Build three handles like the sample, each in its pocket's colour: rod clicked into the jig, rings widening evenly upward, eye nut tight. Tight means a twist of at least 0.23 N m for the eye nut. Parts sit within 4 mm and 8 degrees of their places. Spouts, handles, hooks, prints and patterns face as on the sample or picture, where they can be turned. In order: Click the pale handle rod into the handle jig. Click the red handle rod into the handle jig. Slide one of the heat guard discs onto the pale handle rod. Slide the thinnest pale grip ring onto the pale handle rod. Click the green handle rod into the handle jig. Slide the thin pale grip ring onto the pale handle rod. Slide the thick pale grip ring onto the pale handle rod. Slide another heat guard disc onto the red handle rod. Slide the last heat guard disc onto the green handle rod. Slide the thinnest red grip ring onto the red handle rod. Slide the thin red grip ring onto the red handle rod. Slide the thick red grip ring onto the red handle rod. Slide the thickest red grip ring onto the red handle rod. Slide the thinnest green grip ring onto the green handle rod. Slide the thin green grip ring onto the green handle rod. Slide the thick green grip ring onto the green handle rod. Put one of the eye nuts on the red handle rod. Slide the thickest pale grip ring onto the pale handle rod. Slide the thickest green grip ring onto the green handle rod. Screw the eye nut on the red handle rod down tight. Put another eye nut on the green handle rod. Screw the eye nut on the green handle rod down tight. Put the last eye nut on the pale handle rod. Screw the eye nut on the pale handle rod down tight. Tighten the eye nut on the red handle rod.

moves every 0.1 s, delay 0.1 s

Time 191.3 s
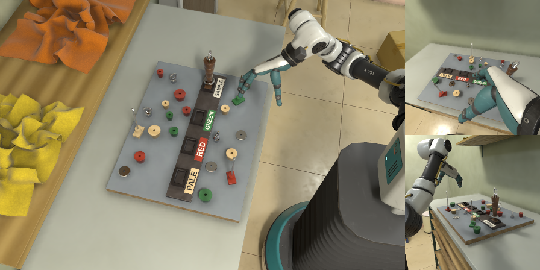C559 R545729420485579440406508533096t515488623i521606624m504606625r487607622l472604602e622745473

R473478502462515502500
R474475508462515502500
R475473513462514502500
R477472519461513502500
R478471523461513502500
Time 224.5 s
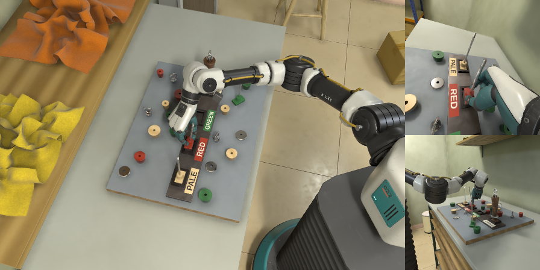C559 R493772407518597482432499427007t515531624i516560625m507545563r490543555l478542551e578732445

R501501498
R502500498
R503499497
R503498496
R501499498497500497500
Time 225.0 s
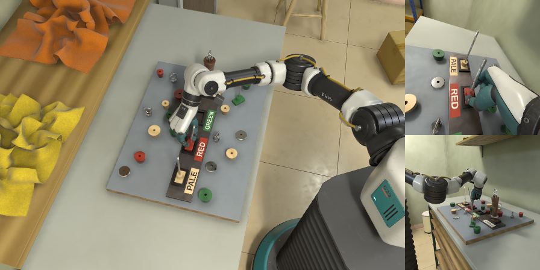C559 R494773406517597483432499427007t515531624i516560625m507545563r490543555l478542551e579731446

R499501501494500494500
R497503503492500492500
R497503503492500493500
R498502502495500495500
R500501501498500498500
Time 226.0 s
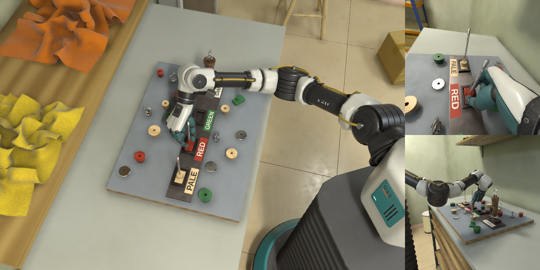C559 R493775407528592472432498427007t515531624i516560625m507545563r490543555l478542551e574737439

Rt499500500i500499500
R501497499t500498500i500501500
R501494500t500499500i500501500
R501491501
R501490500
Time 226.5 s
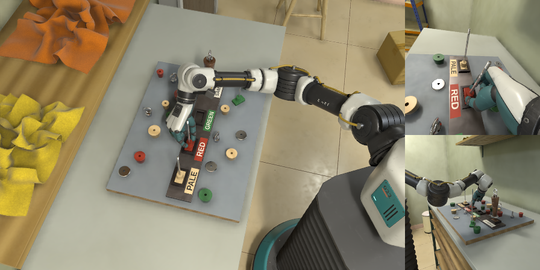C559 R493774408528592472432498427010t515528624i515562625m507545563r490543555l478542551e574737439

R501492499
R501495499t500501500i500501500m500499502r500499501l500499501
Rm500501504r500499502l500500503
Rt500505500i500495500m499499511r500497510l501497508
Ri500495500
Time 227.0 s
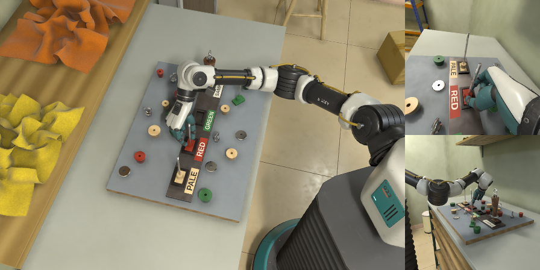C559 R493772408528592472432498427009t515530624i515563625m507545566r490542557l478541553e574736440

Rt500504500i500495500
Rt500504500r500500502
Rt501509498i502490497m500500499
Rt500502500i500499500m500499500
Rt501509497i502490497m500500499r500500499l500500499
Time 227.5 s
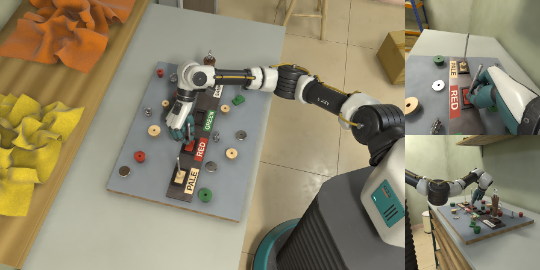C559 R493772408528592472432498427000t515537624i516555625m506544574r490540566l479539559e574736440

R501500499t501512495i502488495m500500497r500500497l501500497
R501503499t501510497i502490496m500500497
R502506499t501507498i501492497m500500497r500500497l501501497
R503509499t501509497i501492497m500500497r500500497
R503513498m500500497r500500497l500500498
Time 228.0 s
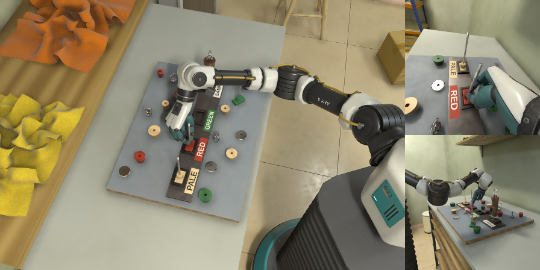C559 R492773408527592472432498427000t515537624i517553624m506544570r490540562l479539556e573736439

R503516499t501509498m500500497r500500497l500500498
R504517499t501510497m500500497l500500498
R504518498t501512496i501491497m500500497r500501498l500501498
Rm500500497
Rm500500497r500501498l500501499
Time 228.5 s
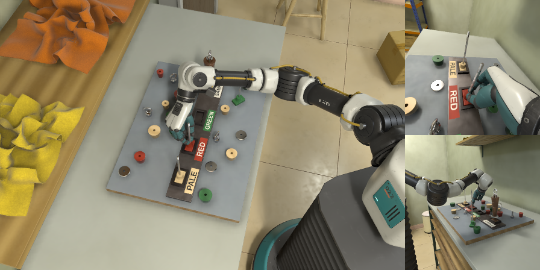C559 R492773407526592471432497427000t515536624i517552624m506544566r490540558l479540552e573737439

Rt501512496i501492497m500501498r499501499l500501499
Rt501511497i501493498r499501499
Rt501510497i501494498r500501499l500501499
R504515499t501509497i501495498r500502499
R504508499i501496499
R504503499t500508498
R503500499t500507498i500496499
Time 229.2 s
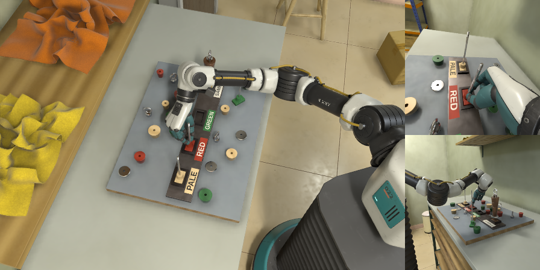C559 R492773408527592471432497427000t516536624i517552624m506545563r490543556l478542551e573737439

R503497499t500506499l500500501
R503495499m500500501r500500501
R503493499t501505499i501495498
R502492499t501504499l501499501
R502492498i501493498
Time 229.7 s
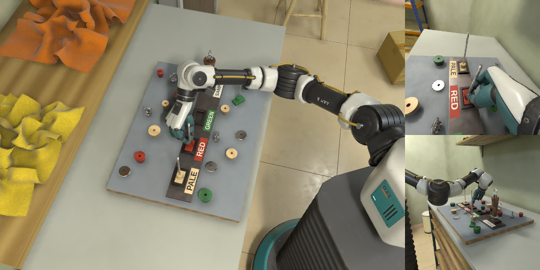C559 R492772408528592472432499427000t515538624i516554625m506545564r490543557l478542552e574736440

R502492498
R502493499m500499501r500499501
Rt502505498i501492497
Rt502505499
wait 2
R502496499t501503499i500496499
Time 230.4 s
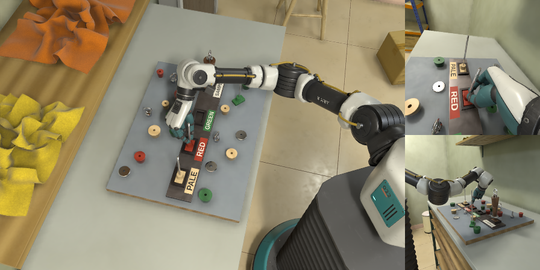C559 R492770408528592472432498427000t514537624i516554625m506544565r490542558l479541552e574735441

R501495500t500500499i500501500
R497492503t500498500i500502500
R493491508t500496500i499504500
R491491509501500499500t501490500i499512500m500500502r500500502l500500502
R491492508t501490500i499512500m500498504r500499505l500500503
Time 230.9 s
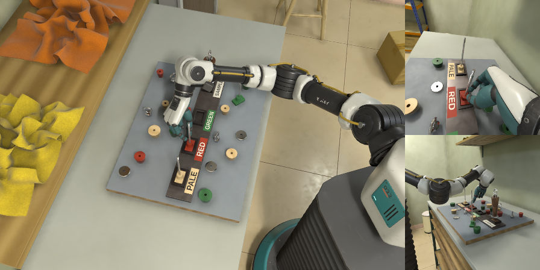C559 R490768410528592472432498427001t514534624i516557625m506544565r490542558l478541553e572735439

R495493504m500498504l500499503
R499496502m500498504r500499505l500500503
Rm500500502r500499503l500500502
Rm500500502r500500502l500500502
Rm500501502r500500501
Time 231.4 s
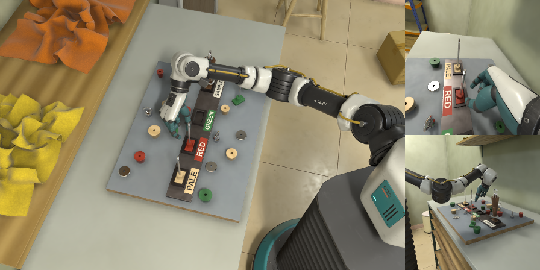C559 R488766412529592472432499427015t515525624i515568625m506542571r490540565l478540557e568735436

Rt500499500i499502500
Rt500491502i499511502
Rt500478502i499524501m500501501
Rt500469499i500531498m500501502l501499501
Rt500473497i501525496
Ri501513497
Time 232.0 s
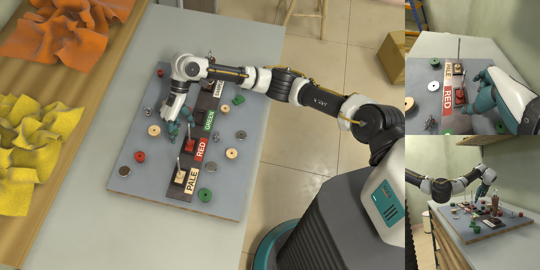C559 R488766412529592473432499427056t515499625i514598626m506543574r490540566l479540559e568735436

Rl500500501
hold
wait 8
R500498498t500502501i500498501
R494498495500503500500t501515501i500483500
R487498491500507499500t501513501
